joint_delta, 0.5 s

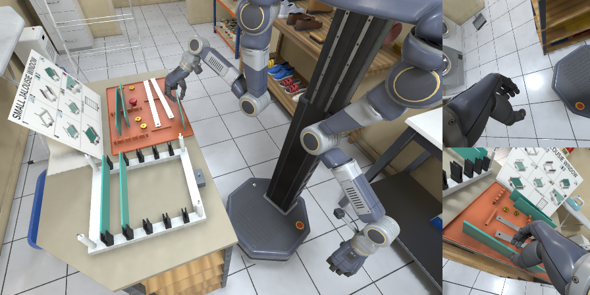R joints 66 -2 16 112 31 -88 -50, 222 -484 940, 0 1 -100, 90 -44 0, 15, tips 15 32 124, 23 62 125, 6 62 125, -10 40 66, -21 39 59. L joints 87 -20 -9 85 10 -63 -82, 150 348 706, -42 0 -91, -91 0 42, 38, tips 15 -20 124, 21 -73 125, 4 -74 125, -12 -74 122, -28 -76 110. Torso joints 704. Base. Camera 614 228 1547, -44 -47 -77, -75 67 1

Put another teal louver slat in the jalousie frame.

R496479499466504551479501t500500500m500500500r500500499l500500500 L500500500500500500500501t500500500i500500501m500500500r500500500l500500500 B500500500
